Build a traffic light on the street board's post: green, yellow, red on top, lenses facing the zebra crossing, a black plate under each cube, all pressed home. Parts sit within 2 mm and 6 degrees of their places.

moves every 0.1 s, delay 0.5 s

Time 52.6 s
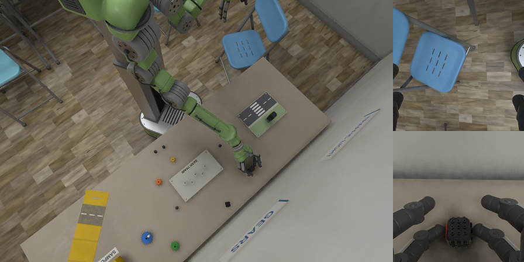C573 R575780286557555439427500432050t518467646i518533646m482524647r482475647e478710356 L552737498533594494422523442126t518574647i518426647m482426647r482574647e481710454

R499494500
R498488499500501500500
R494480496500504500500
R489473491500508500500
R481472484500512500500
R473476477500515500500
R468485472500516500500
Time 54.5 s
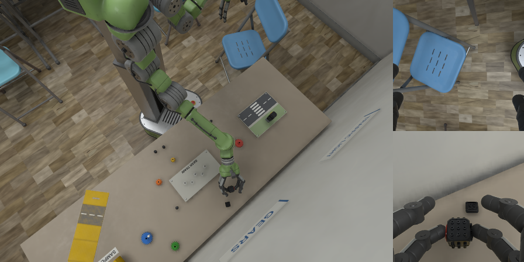C573 R544770258518555418402500479050t518467646i518533646m482521646r482478646e475708353 L552737498533594494422523442126t518574647i518426647m482426647r482574647e481710454

hold
R499501489
R498502477
R497502472500500499500
R497504472
R497507476
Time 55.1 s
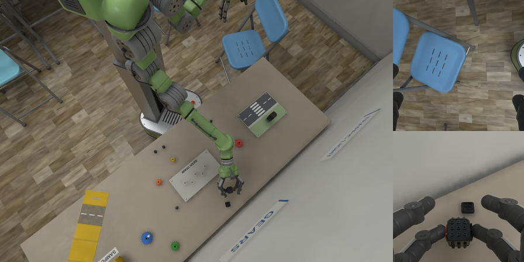C573 R543770258516555418402500481050t518467646i518533646m482521646r482478646e475708352 L552737498533594494422523442126t518574647i518426647m482426647r482574647e481710454

R497508481
R498510489
R499509495
R499508499
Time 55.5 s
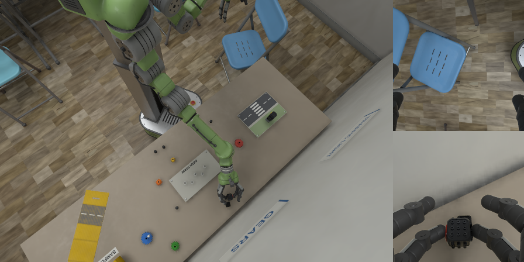C573 R542772248516555418402500481050t518467646i518533646m482521646r482478646e478707347 L552737498533594494422523442126t518574647i518426647m482426647r482574647e481710454

R499505500
R499502501
R500502501
R500503501
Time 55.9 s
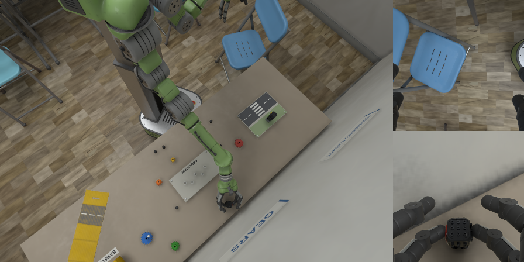C573 R542776241516555418402501481050t518467646i518533646m482521646r482478646e482706341 L552737498533594494422523442126t518574647i518426647m482426647r482574647e481710454

R499505501
hold
R498504501501500500500
hold
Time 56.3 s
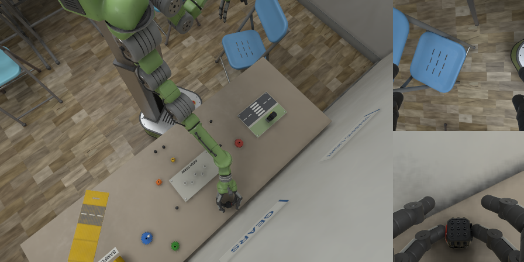C573 R541778240516554418402501481050t518467646i518533646m482521645r482478646e483707339 L552737498533594494422523442126t518574647i518426647m482426647r482574647e481710454

hold
R498497501
R498490503
R500484509
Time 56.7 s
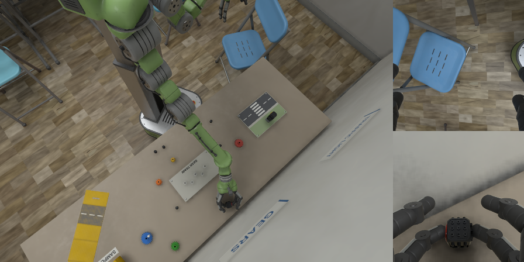C573 R542779240517554418402501481050t518467646i518533646m482521645r482478645e484707339 L552737498533594494422523442126t518574647i518426647m482426647r482574647e481710454

R500482518
R500485529
R502489535
R502494531
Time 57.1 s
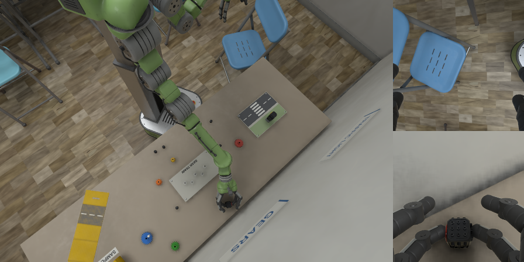C573 R541778241517555418402501481050t518467646i518533646m482521645r482478645e483707339 L552737498533594494422523442126t518574647i518426647m482426647r482574647e481710454

R501497522
R500499511
hold
hold
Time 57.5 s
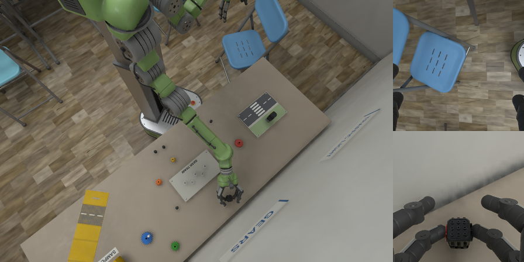C573 R542772248517555418402501481050t518467646i518533646m482521645r482478645e479707346 L552737498533594494422523442126t518574647i518426647m482426647r482574647e481710454

hold
hold
hold
hold
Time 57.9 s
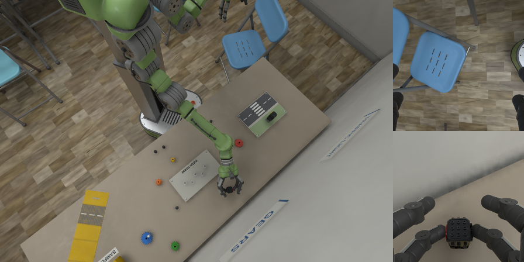C573 R543771258517555418402501481050t518467646i518533646m482521645r482478645e475708353 L552737498533594494422523442126t518574647i518426647m482426647r482574647e481710454

R500495502498498499500
R501490505495495497500
R503483511491489496500
R507478518488484494500
R511476527486480493500
R516477534485476493500
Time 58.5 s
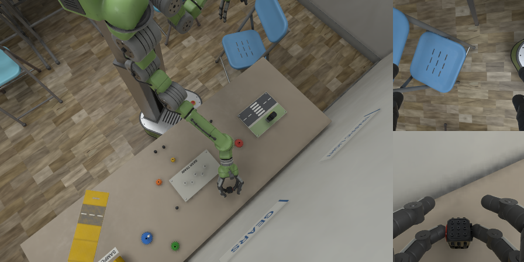C573 R543771258517555418402501481050t518467646i518533646m482521645r482478645e475708353 L552737498533594494422523442126t518574647i518426647m482426647r482574647e481710454

R520481538486474493500
R522484541488473494500
R523487542491472497500
R524489543493471499500
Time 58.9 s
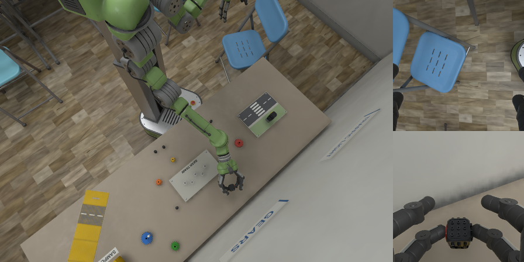C573 R545764262532544416406503466050t518467646i518533646m482521645r482478645e467710359 L552737498533594494422523442126t518574647i518426647m482426647r482574647e481710454

R525490543495471501500
R527490543496470503500
R527491542498470506500
R527493542499471508500
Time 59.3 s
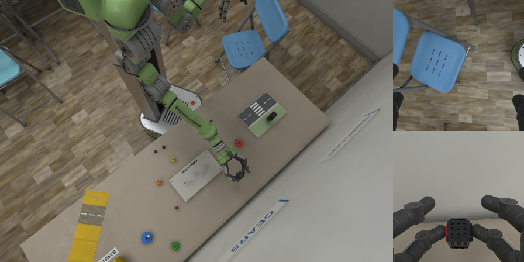C573 R554755278564523427425502434050t518467646i518533646m482521645r482478645e455715368 L552737498533594494422523442126t518574647i518426647m482426647r482574647e481710454

R528495541499471509500
R528495541499471509500
R527496539500471510500
R526497538500471511500
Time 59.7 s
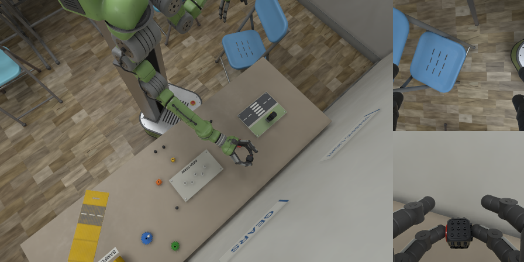C573 R566750298589520458459494409050t518467646i518533646m482521645r482478645e453713369 L552737498533594494422523442126t518574647i518426647m482426647r482574647e481710454

R526497537500472512500
R525497536500473512500
R522497531501474511500
R519498526501477511500
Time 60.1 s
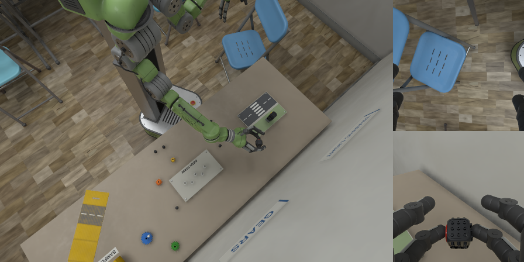C573 R578748317595531497500489401050t518467646i518533646m482521645r482478645e460708364 L552737498533594494422523442126t518574647i518426647m482426647r482574647e481710454

R513498517501484508500
R506498510500490505500
R501498505500495503500
hold
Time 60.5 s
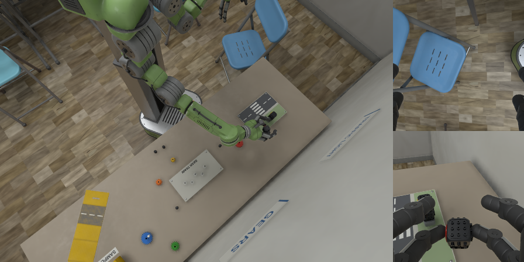C573 R588748332585544529536492407050t518467646i518533646m482521645r482478645e475702355 L552737498533594494422523442126t518574647i518426647m482426647r482574647e481710454

hold
hold
hold
R506500509
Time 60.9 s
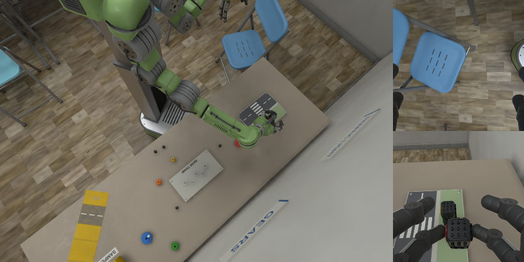C573 R595748342566554553563500422050t518467646i518533646m482521645r482478645e489696348 L552737498533594494422523442126t518574647i518426647m482426647r482574647e481710454

R513501518
R516501523
R515502523500500500500
R513504520
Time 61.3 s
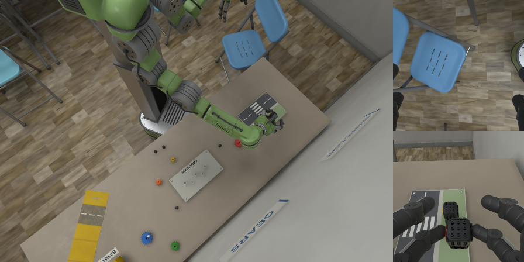C573 R595747343564555554564500423050t518467646i518533646m482521645r482478645e490696347 L552737498533594494422523442126t518574647i518426647m482426647r482574647e481710454

R511505516500500500500
R507506511
R503507506
R500506502
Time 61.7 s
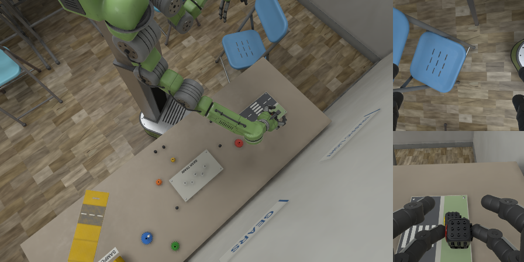C573 R600748349564555554564500423050t518467646i518533646m482521645r482478645e493695349 L552737498533594494422523442126t518574647i518426647m482426647r482574647e481710454

R499504500
R499502500
R499502500
R498503500
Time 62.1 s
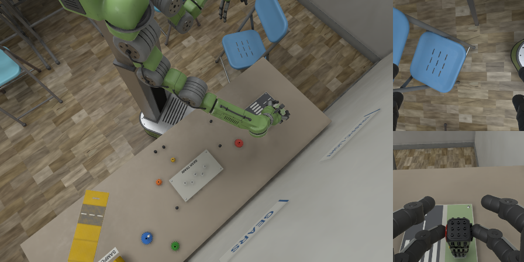C573 R605750356564555554564501423050t518467646i518533646m482521645r482478645e496695351 L552737498533594494422523442126t518574647i518426647m482426647r482574647e481710454

R498505500
R498507501
hold
hold
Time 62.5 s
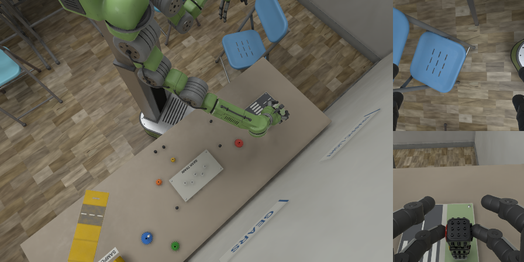C573 R605753357564555554564501423050t518467646i518533646m482521645r482478645e497696351 L552737498533594494422523442126t518574647i518426647m482426647r482574647e481710454

hold
R498502500
R498499500e500496500
R498499500
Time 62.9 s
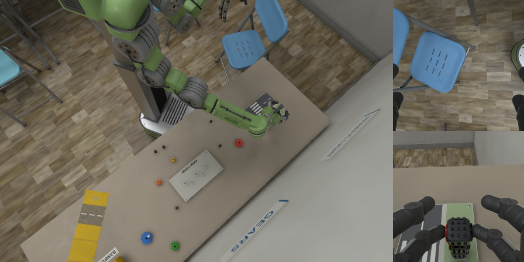C573 R605753357564555554564500423050t518467646i518533646m482521645r482478645e497696351 L552737498533594494422523442126t518574647i518426647m482426647r482574647e481710454

R497499500
R497500500
R498501501
R499504501
